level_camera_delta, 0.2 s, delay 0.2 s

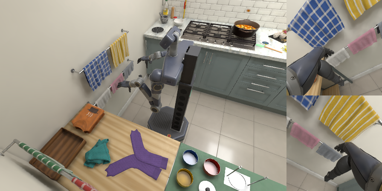R -66 996 1345, -31 94 14, -85 -34 40, 96, tips 15 -12 123, 21 106 124, 4 106 125, -13 107 122, -28 104 102. L -238 996 984, -31 94 14, 85 34 -40, 96, tips 15 12 123, 21 -106 124, 4 -106 125, -13 -107 122, -28 -104 102. Base. Camera 1899, -4 75 66, 100 6 0

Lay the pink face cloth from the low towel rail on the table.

R472514498504498513480t500516501i500485501m500486500r500486500l500491505 L483515522508502511480t500485501i500515501m500514500r500514500l500509505 B500500500
